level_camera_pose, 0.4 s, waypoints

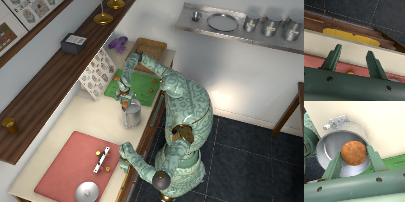R -136 1365 1162, 0 100 0, -94 0 35, 52. L -96 1466 728, 0 100 -1, -27 -1 -96, 54. Base. Camera 1556, 3 75 66, 100 -4 0
R466841540500600500406500535052 L476866432500600499473499404054 B500500500

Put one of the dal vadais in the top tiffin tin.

R472844535500600499406501535050
